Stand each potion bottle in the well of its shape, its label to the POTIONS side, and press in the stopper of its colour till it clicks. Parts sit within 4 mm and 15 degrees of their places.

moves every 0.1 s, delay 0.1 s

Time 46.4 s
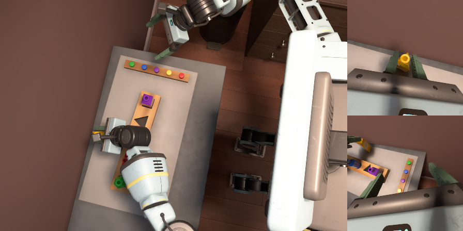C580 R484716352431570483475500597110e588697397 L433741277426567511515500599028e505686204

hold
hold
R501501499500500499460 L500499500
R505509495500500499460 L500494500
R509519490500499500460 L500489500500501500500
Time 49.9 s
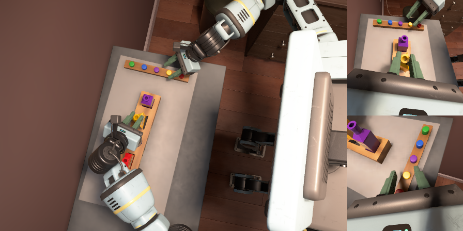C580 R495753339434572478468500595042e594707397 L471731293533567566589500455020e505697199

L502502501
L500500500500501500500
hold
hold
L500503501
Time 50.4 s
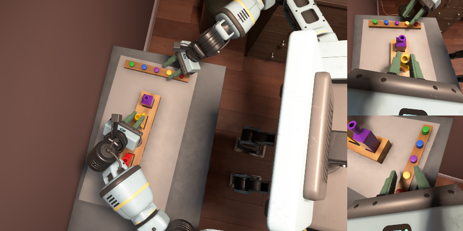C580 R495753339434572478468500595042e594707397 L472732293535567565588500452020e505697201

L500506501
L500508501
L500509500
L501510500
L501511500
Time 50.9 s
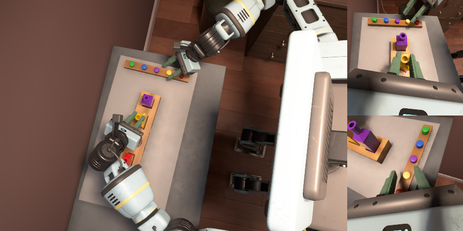C580 R495753339434572478468500595042e594707397 L472736293535567565588500453020e505700201

L500509500
L500505500
L500502500
hold
hold
R499508500
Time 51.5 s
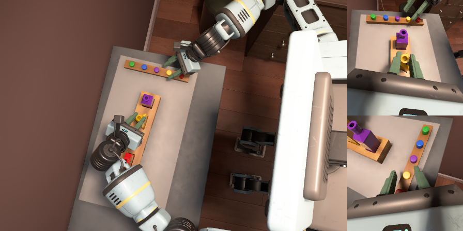C580 R495753339434572478468500595042e594707397 L472739293535567565588500453020e506701201

R498515500500499499489
R499514500
R499507500
R500503500
hold
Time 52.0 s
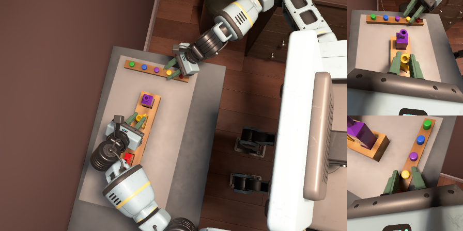C580 R495758339435572477468500595031e593709397 L472739293535567566588500453020e506701201

hold
R500501500500500500468 L500501500500500500522
hold
R500500500
hold
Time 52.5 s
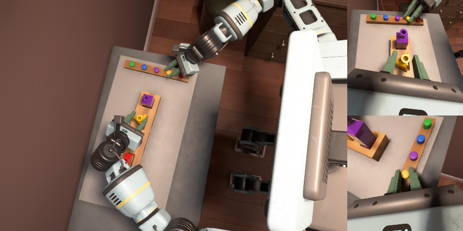C580 R495759339435573477468500595019e593709397 L472739293535567566588500453042e506701201

R500498500 L500499500
R500492500 L500494500
R499483500 L501487499e498489497
R497473495 L506480491499498500500
R494465487 L512476482499496500500
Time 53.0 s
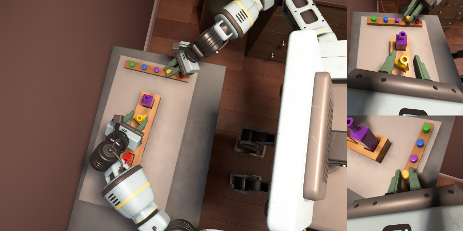C580 R494752338435572477468500595018e593707397 L473734292534567566589500453042e505698198

R489464474 L519478471499494500500
R485466464 L524481464499494500500
R482471457e456502483 L527484460499494500500
R480476454e452501478 L528486459500493500500
R480481452e452502474 L528489459499493500500
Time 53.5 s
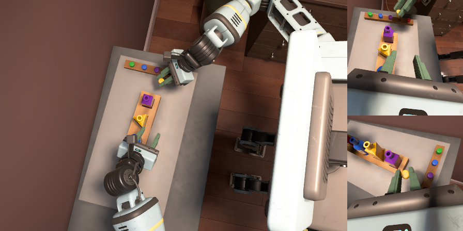C580 R487735319435573478467500595018e573707389 L486724273526568568594500465042e508692168

R480484451e453503469 L529490459499494500500
R481488454e458501468 L529491459499494500500
R483492458499500501500e464499468 L528492459499494500500
R486496466 L528494459499494500500
R490499476 L529496458499494500500
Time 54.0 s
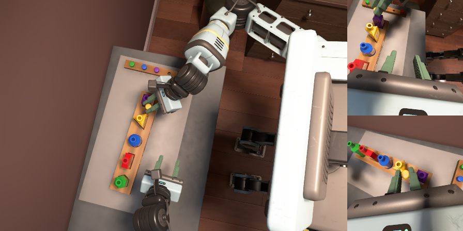C580 R477729295435572477467500595018e552708373 L501719251516570570597500477042e522688142

R495503488500500500500 L529496459499494500500
R499505497 L529498460499494500500
R501504500 L525500464499494499500
R501502500 L521503470499495499500
R500501500 L515507479
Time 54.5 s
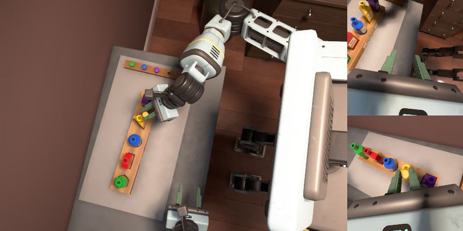C580 R476730292435572477467500595018e550709370 L515719231508571570599500488042e544688123

L509508486500498500500
L504505494
L501502498
hold
hold
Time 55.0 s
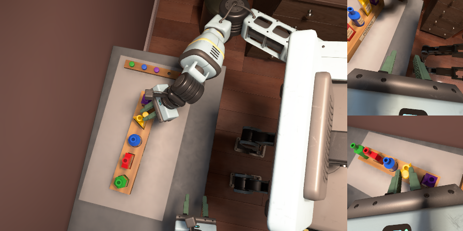C580 R476730292435572477467500595018e550709370 L518721227507571570600500490042e549689120

R492499498
R485499496
R485501496
R490503497
R495503499
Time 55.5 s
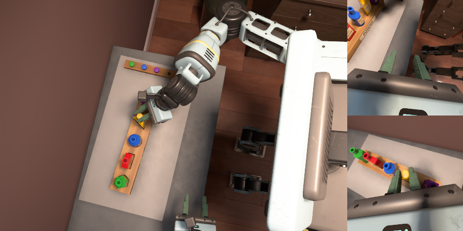C580 R471731291435572477467500595018e548709367 L518721227507571570599500490042e549689120

R499503499
R500505499
R500507500
R500507500
R500506500
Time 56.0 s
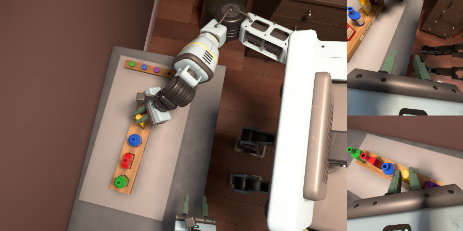C580 R470733291435572477467500595018e548711367 L518721227507571570599500490042e549689120

hold
hold
hold
R500500500500500500513
hold
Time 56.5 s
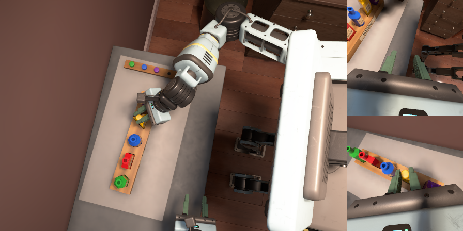C580 R470734291435572477467500595028e548711367 L518721227507571570599500490042e549689120

hold
hold
R500496500
R500488500
R498486505
R495493514
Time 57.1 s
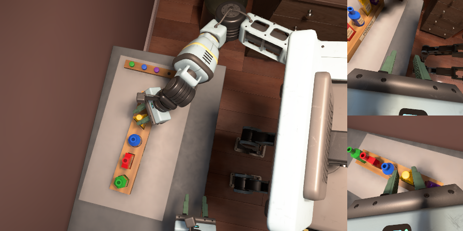C580 R470731291435572477467500595031e548709367 L518721227507571570599500490042e549689120

R494503517
R497511510 L500500501
R500517502
R501527500
R501531500e503510499
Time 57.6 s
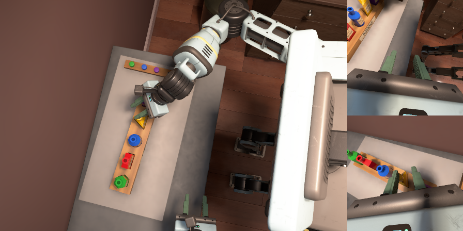C580 R468732295433570476467501594031e550711370 L518721227507571570599500490042e549688120

R501532502
hold
hold
hold
R501514502
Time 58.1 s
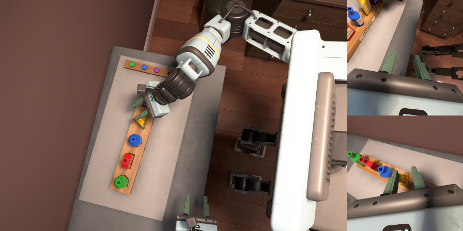C580 R468732295431567474467503594031e551712371 L518721227507571570599501490042e549689120

R501499504505501493510
R501493510
R504491517
R510495529
R513502539501500501500
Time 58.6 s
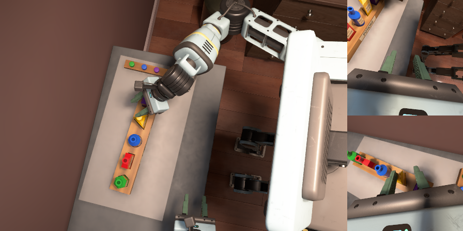C580 R470729301435572477468501595041e554708375 L518721227507571570599500490042e549689120

R514508544e533497530
R514512545e536496529
R514515545
R514518544
R514523542
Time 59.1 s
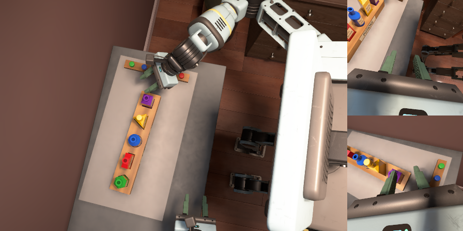C580 R477735325434572477468500595041e573708389 L518721227507571570599500490042e549689120

R513526538
R510529531
R507529522
R505525512
R502518505
